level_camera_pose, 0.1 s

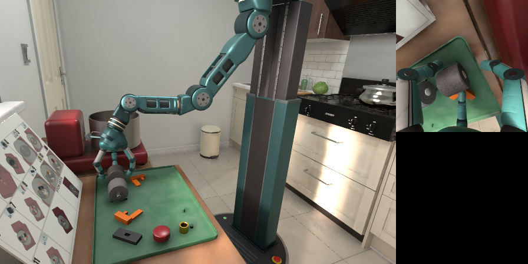R -278 402 749, 0 100 0, 62 0 78, 84, tips 0 -51 152, 44 25 152, -43 25 152. Base. Camera 445, 1 31 95, 100 -4 0
R430600437500600500562500578084t500500500i500500500m500500500 B500500500

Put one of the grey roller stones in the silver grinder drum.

R430601437500600500562500578084
